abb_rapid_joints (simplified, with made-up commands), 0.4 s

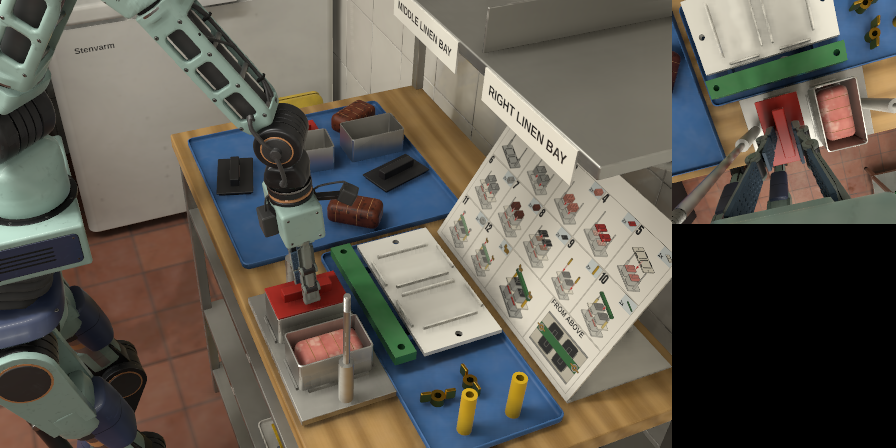R joints 51 28 17 117 -9 32 -28, 400 -258 99, 10 0 -99, -1 -100 0, 28. Torso joints 421. Base. Camera 102 -1122 970, 29 72 -64, 93 -37 0
MoveAbsJ [51.4,28.2,17.1,116.9,-8.9,31.6,-28.3], v10, fine, tool0;
g_MoveTo 28.4;
Set_torso [420.9];
Set_base [0.0,0.0,0.0];

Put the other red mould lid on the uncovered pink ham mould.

MoveAbsJ [50.3,24.2,18.6,112.4,-7.0,39.9,-27.6], v150, fine, tool0;
Set_base [-0.1,0.0,0.0];
